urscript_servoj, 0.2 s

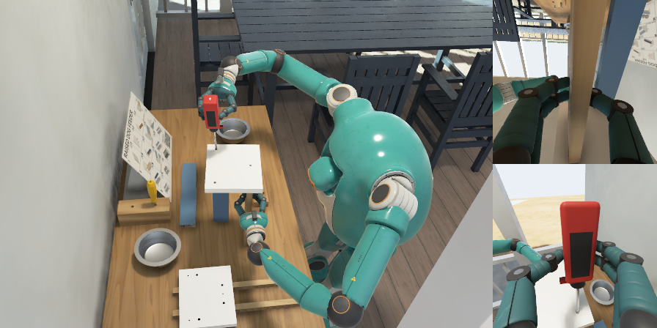R joints 79 74 -43 105 -42 34 -127, 508 -72 514, 31 94 -15, 95 -31 1, 35, tips 0 -22 143, 12 30 148, -12 29 147. L joints 49 59 -57 108 -13 35 -16, 398 14 234, 0 -100 1, 100 0 0, 11, tips 0 15 145, 12 -13 146, -12 -13 146. Torso joints 474. Base. Camera 561 966 1283, -11 -72 -68, -99 12 4
servoj([1.3817, 1.2985, -0.7449, 1.8400, -0.7402, 0.5934, -2.2210]) # right
rq_move(185) # right
set_thumb([0.000, -0.022, 0.143]) # right
set_index([0.012, 0.030, 0.148]) # right
set_middle([-0.012, 0.029, 0.147]) # right
servoj([0.8549, 1.0326, -0.9876, 1.8880, -0.2228, 0.6099, -0.2731]) # left
rq_move(232) # left
set_thumb([0.000, 0.015, 0.145]) # left
set_index([0.012, -0.013, 0.146]) # left
set_middle([-0.012, -0.013, 0.146]) # left
set_torso([0.474])
set_base([0.000, 0.000, 0.0000])

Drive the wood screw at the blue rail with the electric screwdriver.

servoj([1.4057, 1.3251, -0.7862, 1.8591, -0.7379, 0.5659, -2.2149]) # right
rq_move(215) # right
set_thumb([0.000, 0.012, 0.125]) # right
set_index([0.012, -0.004, 0.133]) # right
set_middle([-0.012, -0.005, 0.134]) # right
servoj([0.8543, 1.0401, -0.9820, 1.9024, -0.2213, 0.5988, -0.2730]) # left
rq_move(254) # left
set_thumb([0.000, -0.022, 0.121]) # left
set_index([0.012, 0.015, 0.131]) # left
set_middle([-0.012, 0.015, 0.132]) # left
set_torso([0.473])
